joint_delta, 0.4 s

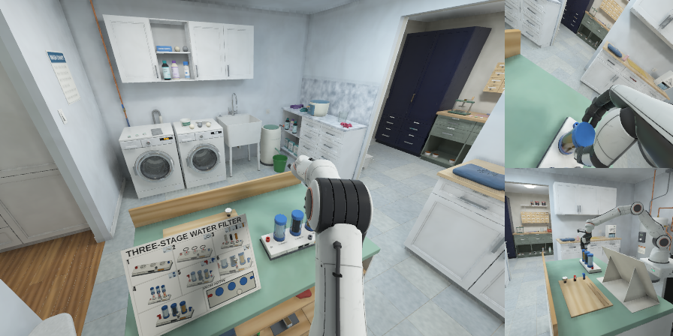R joints 18 34 80 -56 63 65, 695 -314 1017, 1 2 -100, 18 -98 -2, 49, tips 19 17 177, 32 88 176, 8 87 174, -15 61 80, -31 59 72. Torso joints 550. Base. Camera 30 141 1644, 86 -18 -48, -20 -98 0

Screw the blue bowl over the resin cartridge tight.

R508507493488493504485t504543492i500497499m501496499r500501500l501500500 B500500499
